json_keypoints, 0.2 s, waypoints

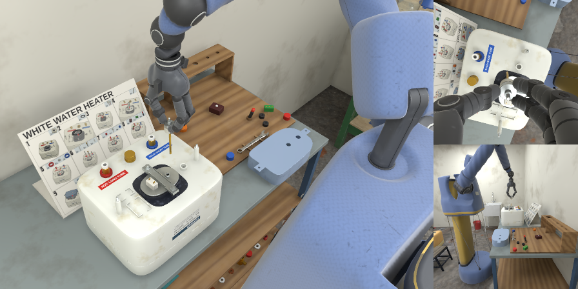R 587 25 380, 1 0 -100, -96 -29 -1, 17, tips 0 -20 176, 15 20 177, -15 21 178. Base. Camera -84 528 1113, 50 -52 -70, -67 -74 7
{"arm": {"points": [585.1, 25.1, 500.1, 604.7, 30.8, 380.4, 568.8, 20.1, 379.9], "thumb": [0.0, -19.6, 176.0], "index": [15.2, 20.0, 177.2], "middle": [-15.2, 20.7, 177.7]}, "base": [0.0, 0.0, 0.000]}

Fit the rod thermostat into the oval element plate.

{"arm": {"points": [554.1, 55.1, 500.1, 566.0, 60.1, 380.3, 545.0, 51.4, 380.0], "thumb": [0.0, 3.2, 166.2], "index": [15.2, 3.1, 170.3], "middle": [-15.2, 1.8, 170.7]}}
